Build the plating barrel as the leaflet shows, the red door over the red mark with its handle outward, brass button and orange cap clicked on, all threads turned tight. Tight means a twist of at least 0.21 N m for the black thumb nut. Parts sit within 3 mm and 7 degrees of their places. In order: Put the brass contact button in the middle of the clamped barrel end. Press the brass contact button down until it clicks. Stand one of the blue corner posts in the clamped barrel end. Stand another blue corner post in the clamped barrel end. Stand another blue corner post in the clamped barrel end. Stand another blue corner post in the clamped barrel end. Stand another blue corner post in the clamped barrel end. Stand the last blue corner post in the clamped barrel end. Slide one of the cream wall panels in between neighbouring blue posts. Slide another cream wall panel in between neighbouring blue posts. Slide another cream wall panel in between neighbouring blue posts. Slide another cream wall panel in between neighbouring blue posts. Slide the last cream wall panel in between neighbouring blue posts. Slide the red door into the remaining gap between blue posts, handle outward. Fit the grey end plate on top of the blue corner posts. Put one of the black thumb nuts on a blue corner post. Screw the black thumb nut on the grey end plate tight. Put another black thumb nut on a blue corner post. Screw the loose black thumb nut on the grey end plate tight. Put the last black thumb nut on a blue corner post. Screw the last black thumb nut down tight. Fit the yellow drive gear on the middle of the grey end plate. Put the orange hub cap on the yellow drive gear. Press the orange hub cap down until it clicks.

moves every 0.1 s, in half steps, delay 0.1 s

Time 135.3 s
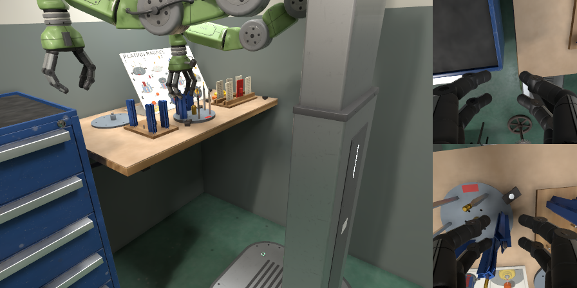C523 R462567531501600498431499427037t518473647i518526646m482527647r482473646e532514501 L402538440500600500574500567037t518527647i518474646m482474646r482526646e473496419

R499460493
R492454481
R481464464500498500500
R468478441
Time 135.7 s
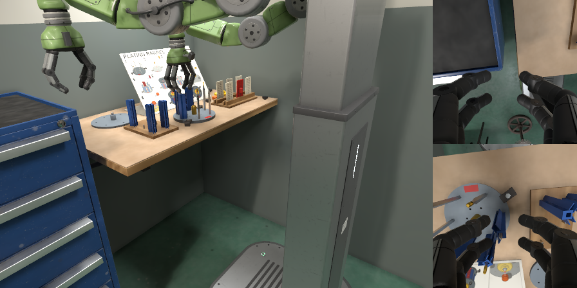C523 R461560529501600498431499427038t518473647i518526646m482527647r482473646e531512501 L402538440500600500574500567037t518527647i518474646m482474646r482526646e473496419

R455490421501496502500
R448498406501496502500
R443500400501496502500
R446500405501496502500
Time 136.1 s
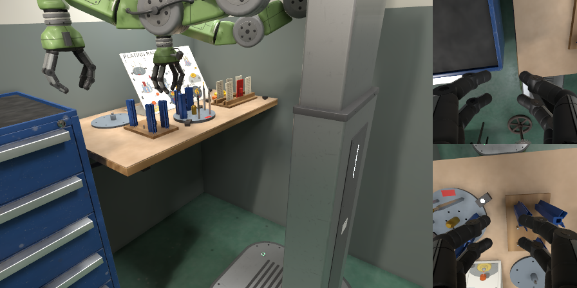C523 R451558512501600499433500425038t518473647i518526646m482527647r482473646e526510497 L402538440500600500574500567037t518527647i518474646m482474646r482526646e473496419

R454500417
R466500435500498503500
R479500458500498503500
R490500478
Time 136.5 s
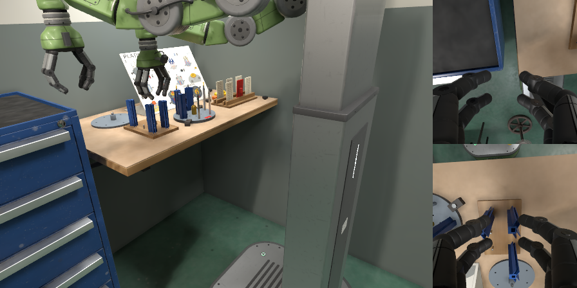C523 R442559496501600500435501424038t518473647i518527646m482527647r482473646e518509491 L402538440500600500574500567037t518527647i518474646m482474646r482526646e473496419

hold
hold
hold
hold
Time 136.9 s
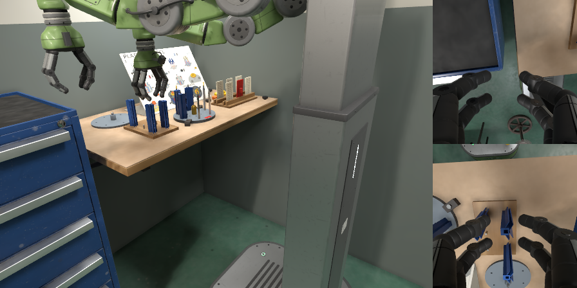C523 R440559494500600500435500424038t518473647i518527646m482527647r482473646e517508490 L402538440500600500574500567037t518527647i518474646m482474646r482526646e473496419

hold
hold
R504498502
hold
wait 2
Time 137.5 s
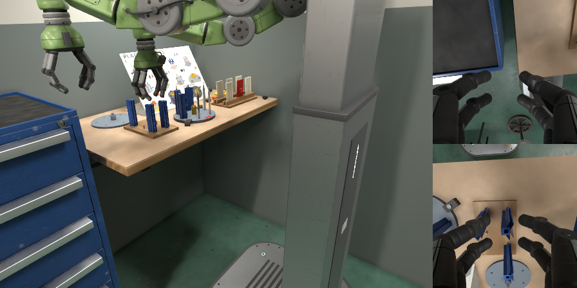C523 R441559494500600500435500424038t518473647i518527646m482527647r482473646e517509490 L402538440500600500574500567037t518527647i518474646m482474646r482526646e473496419

R502520499500498500500t500505500i500496500m500495500r500505500
R503540497
R504548499t500505500m500495500
R503540500t500501500i500499500m500498500r500501500
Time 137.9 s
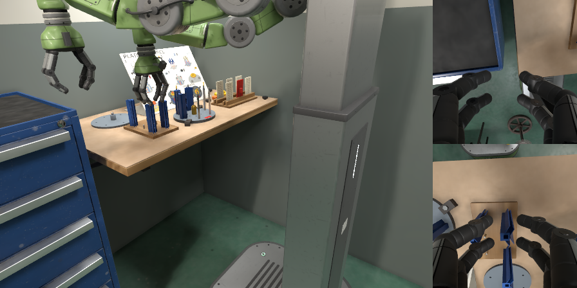C523 R441564494500600500436500423030t518477647i518524646m482523647r482477646e517510490 L402538440500600500574500567037t518527647i518474646m482474646r482526646e473496419

R503524500t500507498i500491498m500490497r500509497
R503508500t500501500i500499500m500499500r500501500
Rt500504499i500495499m500494499r500505499
Rt500497501i500502501m500504501r500497501
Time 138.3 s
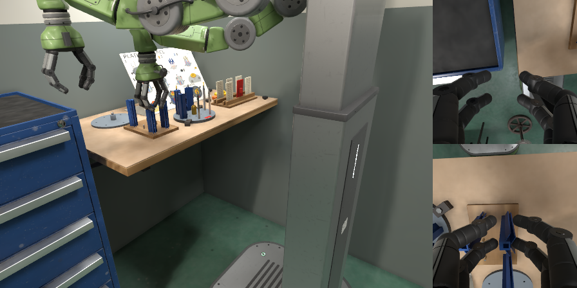C523 R441569494500600500436500423022t518481646i518519645m482518646r482481646e518512490 L402538440500600500574500567037t518527647i518474646m482474646r482526646e473496419

Rm500495501r500505501
Ri500502501m500495501r500505501
hold
Rm500492499r500507499
Rm500492499r500507500
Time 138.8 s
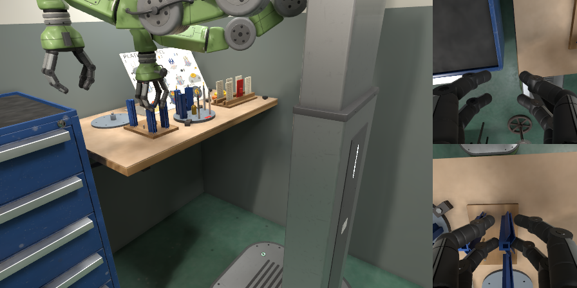C523 R441568494500600500436500423026t518479646i518520646m482515647r482484647e518512490 L402538440500600500574500567037t518527647i518474646m482474646r482526646e473496419

Rm500492498
Rm500491498r500507500
Rr500509498
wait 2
R503496500
R503486500
R503468500
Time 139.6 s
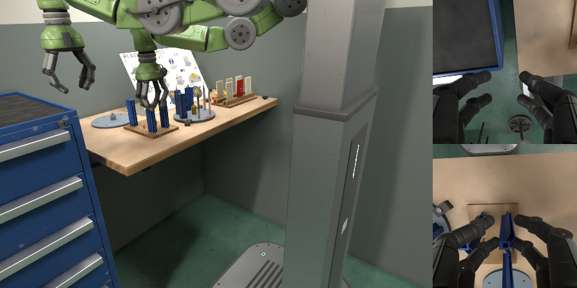C523 R441568494500600500436500423026t518479646i518521646m482514648r482485649e518512490 L402538440500600500574500567037t518527647i518474646m482474646r482526646e473496419

R503448500
R505426503
R510408510
R521400526
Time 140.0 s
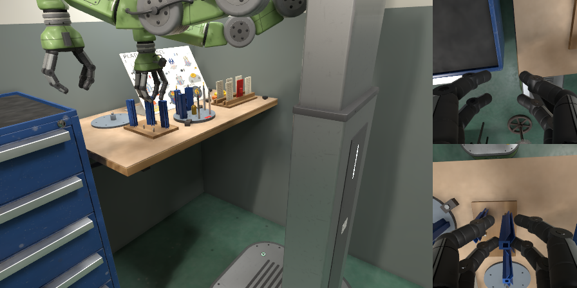C523 R441558494500600500436500423026t518479646i518521646m482514648r482485649e517509490 L402538440500600500574500567037t518527647i518474646m482474646r482526646e473496419

R534402545
R548416569
R560432588499498498500
R571458597
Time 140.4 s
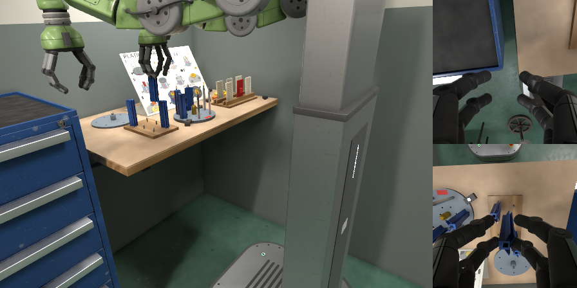C523 R446539503499600500436499423026t518479646i518521646m482514648r482485649e520501493 L402538440500600500574500567037t518527647i518474646m482474646r482526646e473496419

R573478600
R574492602
R573498603
R571500602502498499500
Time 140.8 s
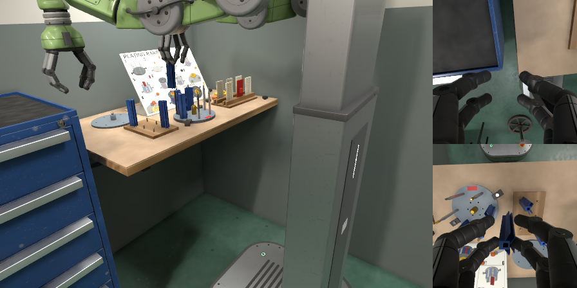C523 R460533523499600499437499423026t518479646i518521646m482514648r482485649e529497499 L402538440500600500574500567037t518527647i518474646m482474646r482526646e473496419

R571500602
R573500600
R569500596
R558500582
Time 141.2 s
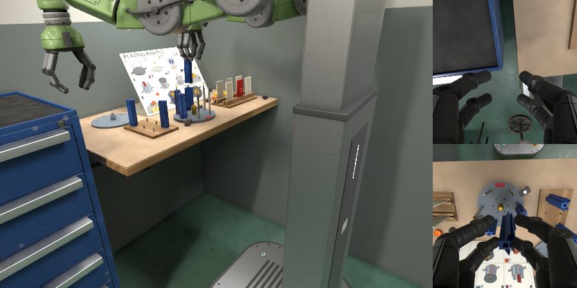C523 R475533544499600499437499422026t518479646i518521646m482514648r482485649e537496505 L402538440500600500574500567037t518527647i518474646m482474646r482526646e473496419

R547500565
R531502542
R518502522502500499500
R508502507
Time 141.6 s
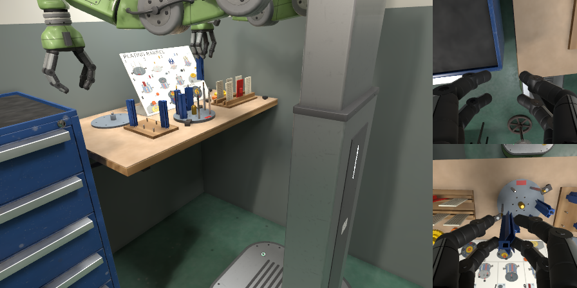C523 R484533558499600499437499422026t518479646i518521646m482514648r482485649e539495509 L402538441500600500574500567037t518527647i518474646m482474646r482526646e473496419

hold
R503498497502500499500
hold
hold
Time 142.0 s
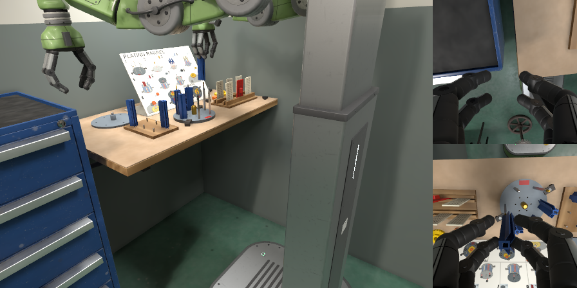C523 R485534559500600500437500422026t518479646i518521646m482514648r482485649e539495510 L402538440500600500574500567037t518527647i518474646m482474646r482526646e473496419

R502504499502498499500
R500510497504496499500
R500512497504498499500
R503512497
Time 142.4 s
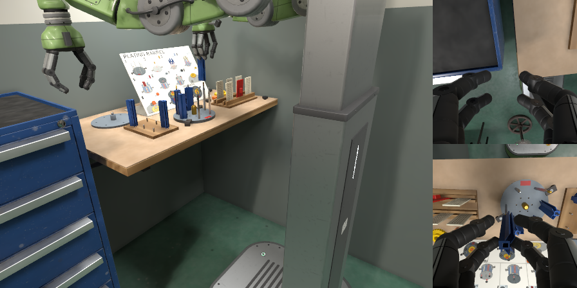C523 R485535559501600501438502421026t518479646i518521646m482514648r482485649e539496509 L402538440500600500574500567037t518527647i518474646m482474646r482526646e473496419

R503512497502500499500
R502514499
hold
hold
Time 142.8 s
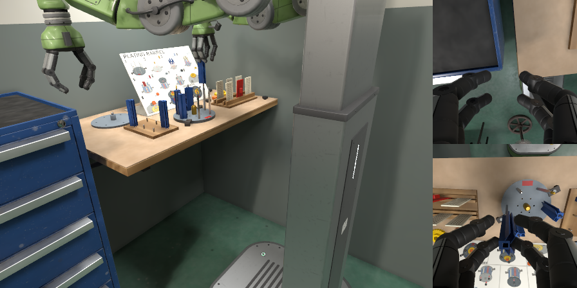C523 R485538558502600503439503421026t518479646i518521646m482514648r482485649e539498509 L402538440500600500574500567037t518527647i518474646m482474646r482526646e473496419

hold
hold
R504518499
R503536500
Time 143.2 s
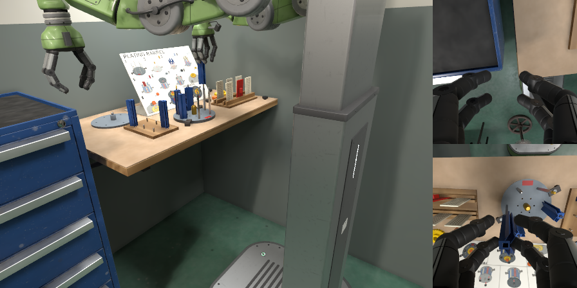C523 R485538559502600503439503421026t518479646i518521646m482514648r482485649e539499509 L402538440500600500574500567037t518527647i518474646m482474646r482526646e473496419

R502550499
R502554499
R502566499
R502574499
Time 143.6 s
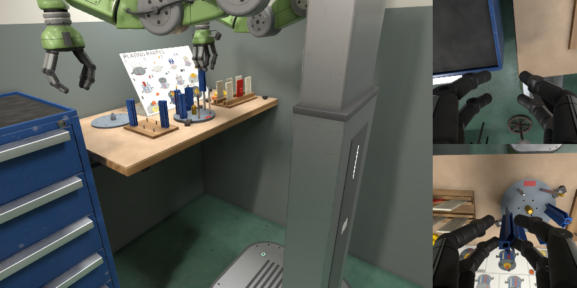C523 R485548559502600502439503421026t518479646i518521646m482514648r482485649e540505508 L402538440500600500574500567037t518527647i518474646m482474646r482526646e473496419

R502576499
R503570500
R503554500
R502536499
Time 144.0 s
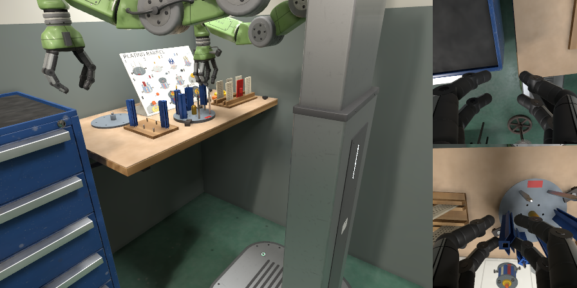C523 R485563559502600502439503421026t518479646i518521646m482514648r482485649e541512507 L402538440500600500574500567037t518527647i518474646m482474646r482526646e473496419

R502518499
R502506499
hold
hold
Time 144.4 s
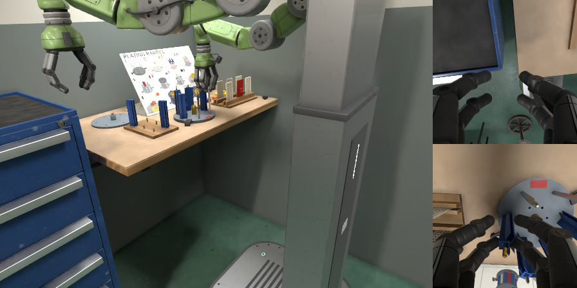C523 R485568559502600503439503421026t518479646i518521646m482514648r482485649e542514507 L402538440500600500574500567037t518527647i518474646m482474646r482526646e473496419

Rm500496499r500504499 L503498507500510500500t500494500i500504501m500504501r500496501
Rm500500501r500501500 L506498521500524500500
R503494500t500499500i500501500m500501500r500499500 L510500541500548500500i500504500m500504500r500496500
R503486500t500498500i500502500m500502500r500498500 L514500558500568500500t500495499i500506499m500506499r500494499
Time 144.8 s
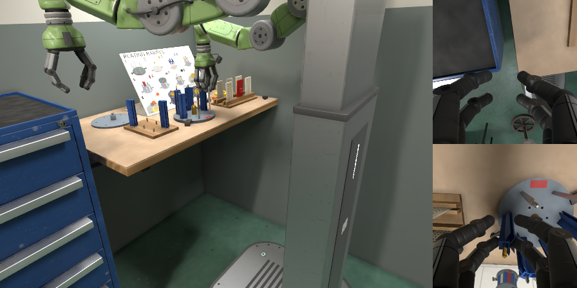C523 R485568558502600503439503421026t518479646i518521646m482514649r482485649e542514507 L402538442500600500579500561031t518523647i518476647m482476647r482524647e473496420

R502464499t500497500i500503500m500502499r500498499 L518498573500588500500t500500499i500502500m500502500r500498500
R503444500t500496500i500504500m500503499r500497499e495490504 L521498581500598500500i500501500m500501500r500499500e495494529
R508424504t500492500i500508500m500510499r500490499 L522498585500602500500t500502500
R517412512498500501500t500495500i500506500m500512499r500488499 L523498586500604500500
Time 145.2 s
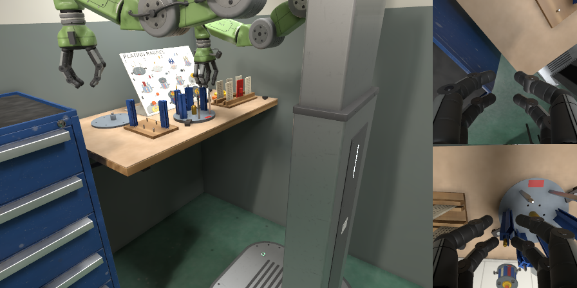C523 R485562559502600503439503421031t518476647i518523646m482516648r482483648e541513507 L405538457500600500600500507025t518520646i518479647m482479647r482521647e472497425

R536410525t500498500i500503500m500509499r500491499e498472510 L522502588502606499500e489502537
R555418540497500500500t500502500i500499500r500496499 L521508586502604499500
R575438555497500500500 L521520586500604500500
R587458563497500500500r500501499 L522528588501604502500
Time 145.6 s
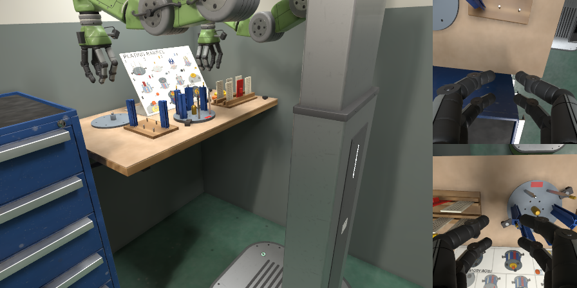C523 R491544563501600502439502421041t518472647i518528646m482527647r482472647e542507510 L409539475500600499578499437027t518521646i518479647m482479647r482521647e470497432

R586478562497500500500 L523540586503604500500
R575490552498500501500 L522546585502604499500
R553498537 L519552585500604500500
R533500522500500500500 L518552583503602500500
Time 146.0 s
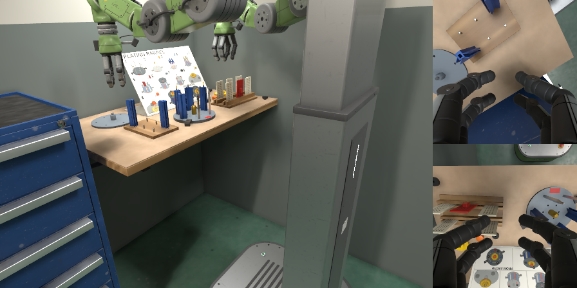C523 R508538576500600500439500421038t518473647i518527646m482527647r482473646e547502514 L414547493500600499514499401027t518521646i518479647m482479647r482521647e468502442

L517546576503594500500
R506498501 L516536564503582500500
Re504464492 L511522545501560502500e496504521
L509514527501538502500e493506521
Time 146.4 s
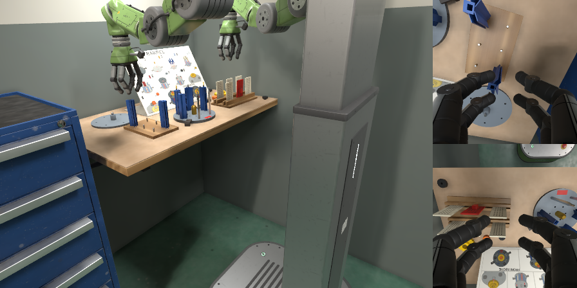C523 R512539579499600500439500421038t518473647i518527646m482527647r482473646e548501515 L417557510500600499450500414027t518521646i518479647m482479647r482521647e467504452

L503504510e498502510
L503502500502506499500
hold
hold
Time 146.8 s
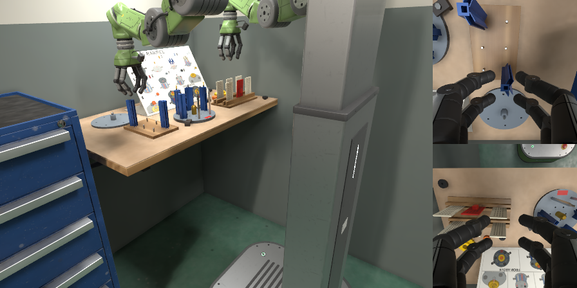C523 R513538579499600500439500421038t518473647i518527646m482527647r482473646e549497514 L418558514500600500435500424027t518521646i518479647m482479647r482521647e466504454

hold
hold
R499498496 L499498496
hold
hold
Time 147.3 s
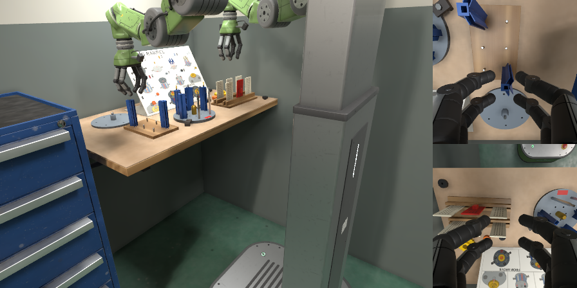C523 R512539579500600500439500421038t518473647i518527646m482527647r482473646e549497514 L418559514500600500435500424027t518521646i518479647m482479647r482521647e466504454

hold
L502498496501498502500
L503498495
R502498496
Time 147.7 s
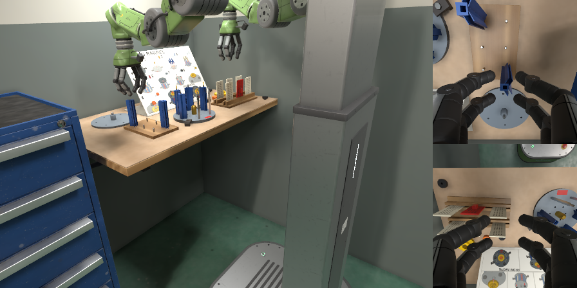C523 R512539579500600500439500421038t518473647i518527646m482527647r482473646e549497514 L418559513500600500436500423027t518521646i518479647m482479647r482521647e466505454

hold
hold
hold
L503502500
L505504503497500500500
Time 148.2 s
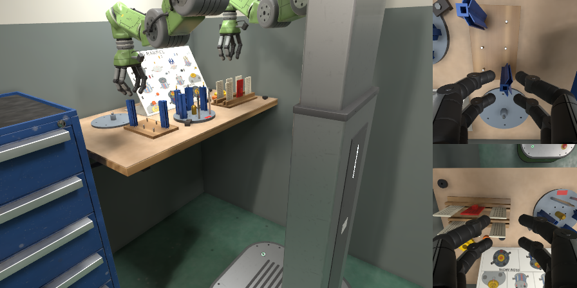C523 R512539579500600500439500421038t518473647i518527646m482527647r482473646e549497514 L418559513500600500436500423027t518521646i518479647m482479647r482521647e467505453

L505502503
L503500500500500500500
hold
hold
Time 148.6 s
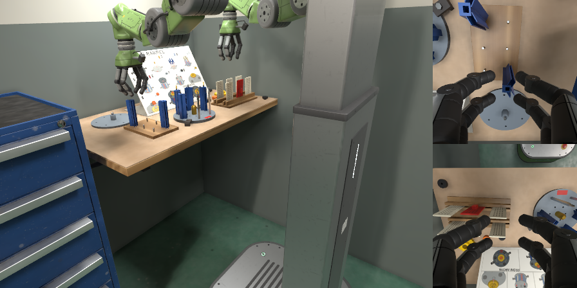C523 R512539579500600500439500421038t518473647i518527646m482527647r482473646e549497514 L418559514500600499436499423027t518521646i518479647m482479647r482521647e467504454

L498496494
R500498497 L494494492
hold
hold
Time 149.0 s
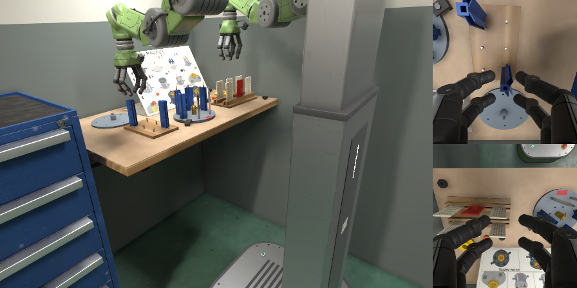C523 R512539579500600500439500421038t518473647i518527646m482527647r482473646e549497514 L418559513500600500436500423027t518521646i518479647m482479647r482521647e466504454

hold
L503520497
L502540496503502500500
L502548496
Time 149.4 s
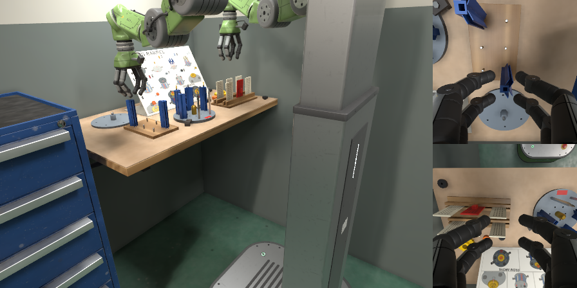C523 R512539579500600500439500421038t518473647i518527646m482527647r482473646e549497514 L418562513500600499436500423027t518521646i518479647m482479647r482521647e466505454

L500538497
L502522499
hold
hold
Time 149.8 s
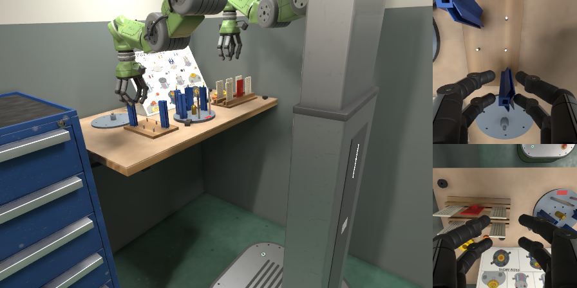C523 R512539579500600500439500421038t518473647i518527646m482527647r482473646e549497514 L418568513500600501435500424027t518521646i518479647m482479647r482521647e467507453

hold
Lm500506501r500494501
hold
L500500497m500507500r500493500
Lm500509499r500491499
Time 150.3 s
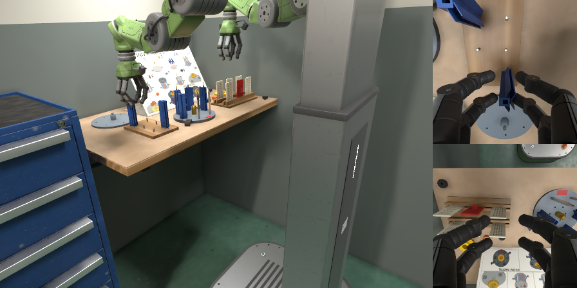C523 R512539579500600500439500421038t518473647i518527646m482527647r482473646e549497514 L418568513500600501435500424027t518521646i518479647m482483648r482517648e467507453

Lm500509498r500491498
Lm500509498r500491498
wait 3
L500492497m500509497
L500484497
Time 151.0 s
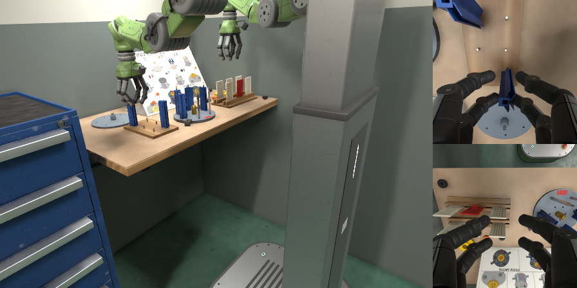C523 R512539579500600500439500421038t518473647i518527646m482527647r482473646e549497514 L418568513500600501435500424027t518521646i518479647m482486648r482514648e467507453

L500466497
L503448497
L513424500500506500500
L528410503500516500500
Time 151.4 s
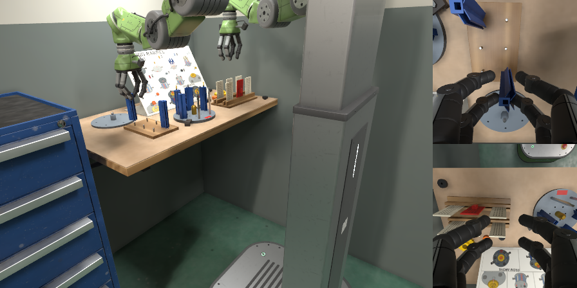C523 R512539579500600500439500421038t518473647i518527646m482527647r482473646e549497514 L418561513500600501435500424027t518521646i518479647m482486648r482515648e467506453

L556400512500532500500
L583402518499546498500
L604412524499560498500
L618426528499568498500
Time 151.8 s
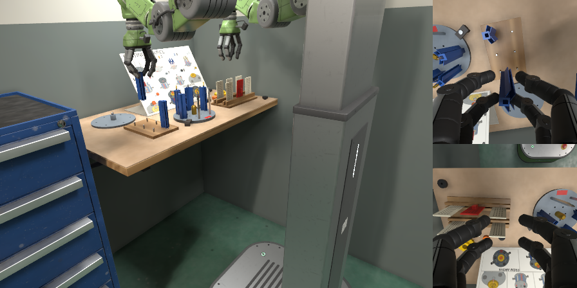C523 R512539579500600500439500421038t518473647i518527646m482527647r482473646e549497514 L431541516500600501418500443027t518521646i518479647m482486648r482515648e471501454

L626452529499572498500
L625474528499572498500
L615490525499566498500
L600496522500558500500
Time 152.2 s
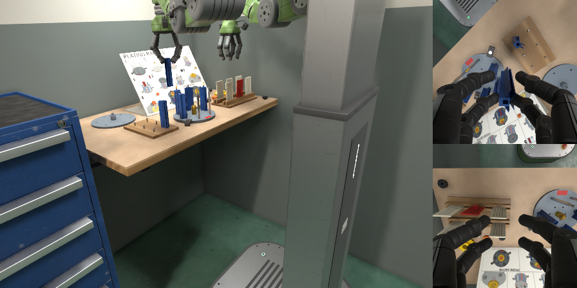C523 R512539579500600500439500421038t518473647i518527646m482527647r482473646e549497514 L456532523500600501401500489027t518521646i518479647m482486648r482515648e482497455

L571500515500542500500
L545500508500526497500
L520498502500512497500
L506498498
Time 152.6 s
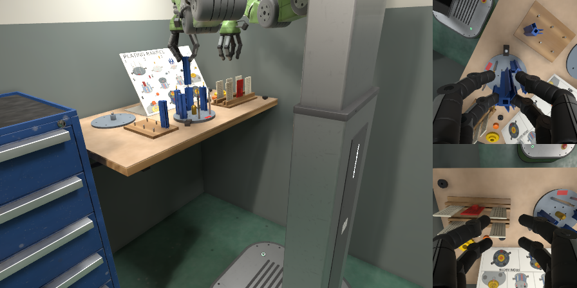C523 R512539579500600500439500421038t518473647i518527646m482527647r482473646e549497514 L469532526500600501401500516027t518521646i518479647m482486648r482515648e489497456

hold
hold
B500499500
B498492500
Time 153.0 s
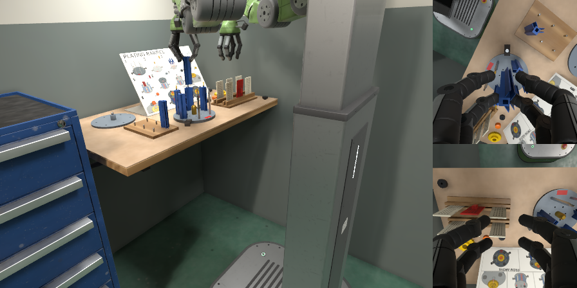C523 R512539579500600500439500421038t518473647i518527646m482527647r482473646e549497514 L469532526501600501401500516027t518521646i518479647m482486648r482515648e489497456

B495479501
B492466501
B490457501
B490456501
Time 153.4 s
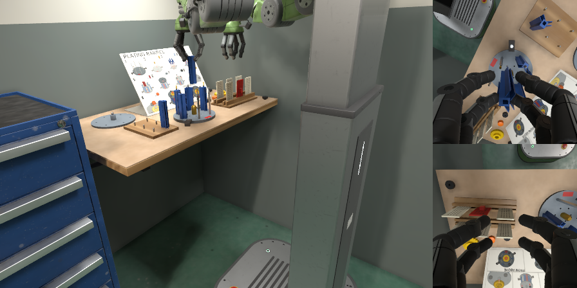C523 R518538584500600501439501421038t518473647i518527646m482527647r482473646e555497519 L475532531501600501401501516027t518521646i518479647m482486648r482515648e495497461

B492462501
B494474501
hold
hold
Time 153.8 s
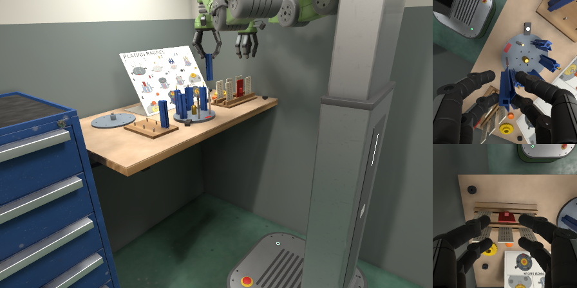C523 R533539596499600499439499421038t518473647i518527646m482527647r482473646e567497529 L490532543500600500401500516027t518521646i518479647m482486648r482515648e507497471

hold
hold
hold
hold
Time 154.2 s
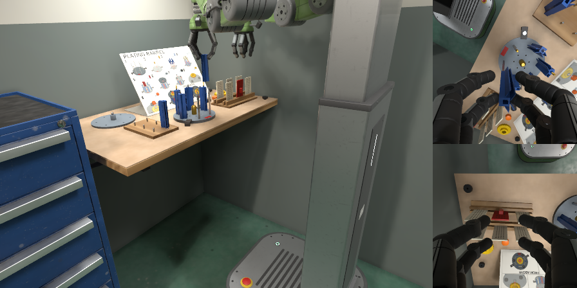C523 R528538592500600501439501420038t518473647i518527646m482527647r482473646e567497528 L486532539501600501401501516027t518521646i518479647m482486648r482515648e507497470

hold
hold
hold
hold
